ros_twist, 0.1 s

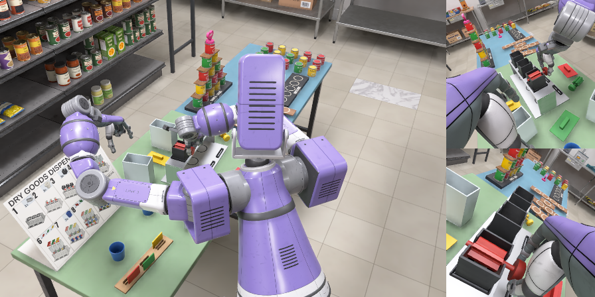R 556 43 167, 6 5 -100, 70 -72 0, 17, tips 15 23 124, 15 66 126, 7 45 63, -10 43 55. L 521 322 311, -23 -18 -96, -60 80 0, 55, tips 15 1 124, 15 -94 125, 6 -43 74, -10 -40 66. Base. Camera -695 469 1248, 71 -32 -63, -39 -92 3

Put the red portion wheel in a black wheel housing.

right_twist: {linear: {x: 0.001, y: 0.001, z: -0.035}, angular: {x: 0.00, y: 0.00, z: 0.00}}
right_gripper: {position: 0.002}
right_thumb: {thumb_x: 0.000, thumb_y: 0.000, thumb_z: 0.000}
right_index: {index_x: 0.000, index_y: 0.000, index_z: 0.000}
right_middle: {middle_x: 0.000, middle_y: 0.000, middle_z: 0.000}
right_ring: {ring_x: 0.000, ring_y: 0.000, ring_z: 0.000}
left_twist: {linear: {x: 0.000, y: 0.000, z: 0.000}, angular: {x: 0.00, y: 0.00, z: 0.00}}
left_gripper: {position: 0.055}
left_thumb: {thumb_x: 0.000, thumb_y: 0.000, thumb_z: 0.000}
left_index: {index_x: 0.000, index_y: 0.000, index_z: 0.000}
left_middle: {middle_x: 0.000, middle_y: 0.000, middle_z: 0.000}
left_ring: {ring_x: 0.000, ring_y: 0.000, ring_z: 0.000}
cmd_vel: {linear: {x: 0.000, y: 0.000}, angular: {z: 0.00}}
